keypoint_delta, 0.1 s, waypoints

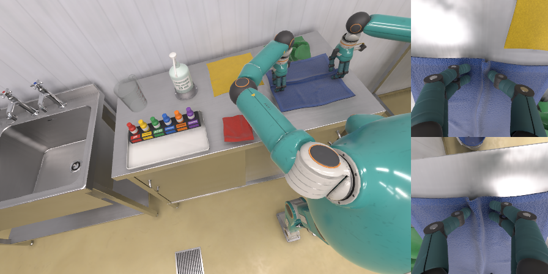R 480 747 739, -1 100 0, 13 0 -99, 33, tips 0 -25 145, 12 26 146, -12 25 146. L 214 747 701, 0 100 -1, -13 1 99, 31, tips 0 24 145, 12 -24 146, -12 -24 146. Base. Camera 1665, -15 85 51, 98 18 0

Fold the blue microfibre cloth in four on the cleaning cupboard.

R500502502502501494500501504t500503500i500498500m500497500 L500503501500500494499500505t500496500i500503500m500503500 B500500500
